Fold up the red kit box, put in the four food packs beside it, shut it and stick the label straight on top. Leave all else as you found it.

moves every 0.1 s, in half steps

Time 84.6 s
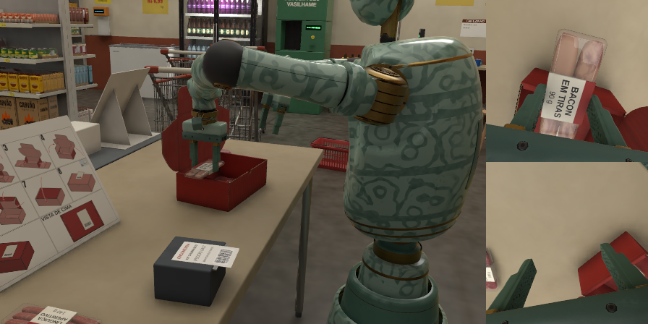C517 R526593634478597489546500411082e604541670 L479597545500600499408500539051e493522477

L556498622500508500500e508494617
L553502617501508502500
L549510610503508501500
L531536577503506501500
L513564543
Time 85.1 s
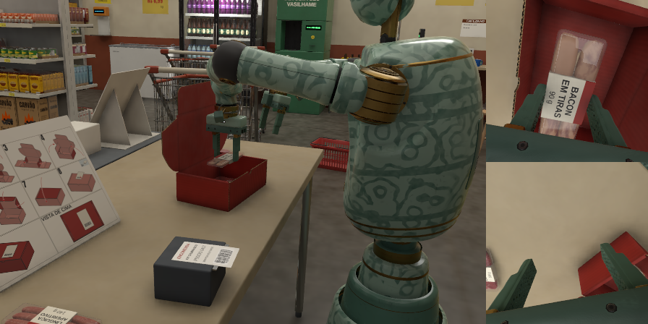C517 R526593634478597489546500411082e604541670 L492601573500600499411501545051e496525504

L495582516
L489584506
L491572500
L495556498
L498532496
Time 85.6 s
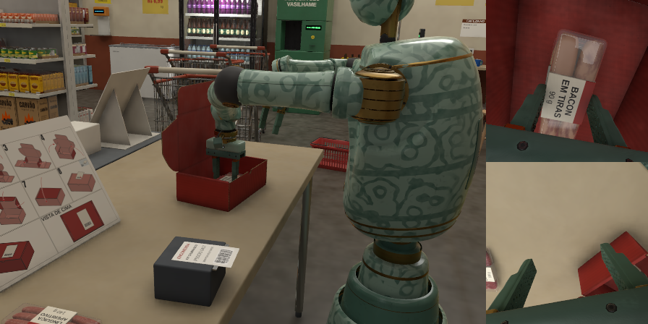C517 R526593634478597489546500411082e604541670 L491620576500600500411500545051e496538509

hold
hold
hold
L500496500500500500531
L502488499e500486500
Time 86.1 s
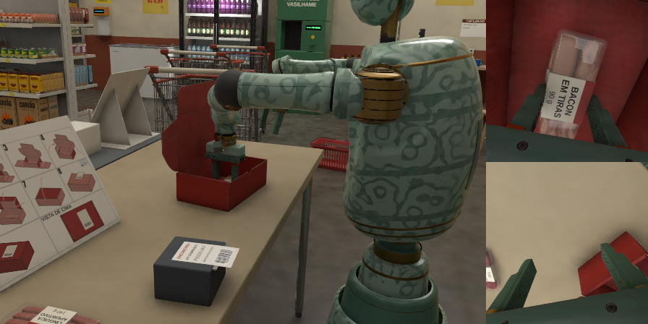C517 R526593634478597489546500411082e605541670 L490621575500600500411500545065e496539509

L507454496e497462495
L513420491e496440484
L516398480500498500500
L514396463502494499500
L495428429505482497500
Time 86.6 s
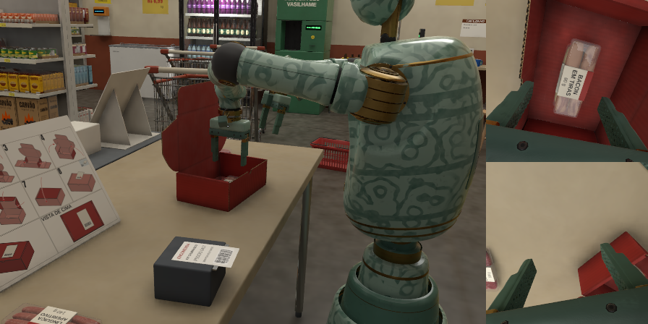C517 R526593634478597489546500411082e605541670 L493600570499600502410499543082e495524502

L473466398509470495500
L459490376512462493500
L453498370512460493500e499494354
L454500368513460495500e513502354
L455502369512460498500
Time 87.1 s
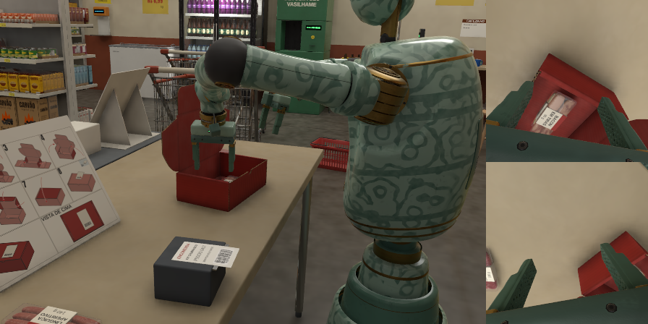C517 R526593634478597489546500411082e605541670 L483597539501599514401499510082e494520467

L455508369512460498500
L453512369513460499500
L453516370512460500500
L453520370513460502500
L453518370513460502500
